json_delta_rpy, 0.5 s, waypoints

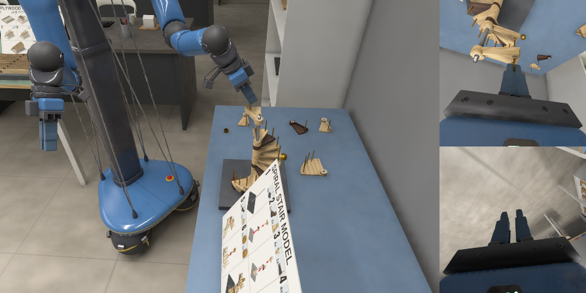R 396 -441 1058, 25 -43 -87, 96 -1 28, 16. L 672 82 1059, 33 37 -87, -75 66 0, 3. Base. Camera 1129 -614 1544, -50 59 -64, 77 64 -2

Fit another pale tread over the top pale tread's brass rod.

{"right": {"position": {"x": 0.0, "y": 0.1, "z": 0.1}}, "left": {"position": {"x": 0.3, "y": 0.5, "z": -38.5}, "rotation": {"roll": 0.0, "pitch": 0.1, "yaw": -0.3}, "grip": 0.00}, "base": {"forward": -0.2, "left": 0.0, "turn_left": 0.0}}
